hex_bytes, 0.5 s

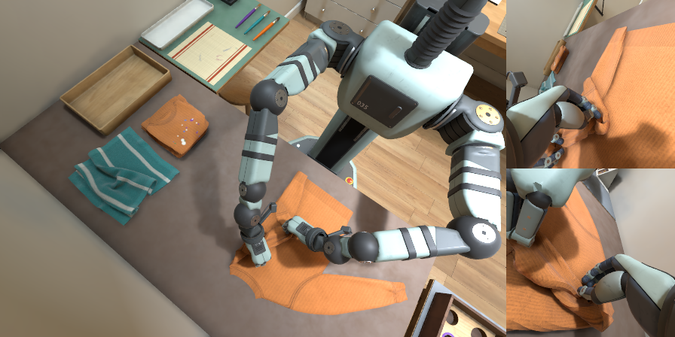R 77 812 40, -1 100 0, 41 0 -91, 8, tips 13 28 105, 17 48 105, 3 49 106, -11 49 102. L 188 810 110, -6 100 -4, 68 1 -74, 0, tips 12 -52 96, 17 -38 102, 3 -44 104, -10 -49 102. Base. Camera 1616, 6 93 37, 100 -7 0

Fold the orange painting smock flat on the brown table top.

8047F87F1800800800DCD7F68147F77FE82A8038008057FD8008268007FF8057FB80080080061B83E9197E47E574D7FC80D7A37FA7FF7D6803800800800
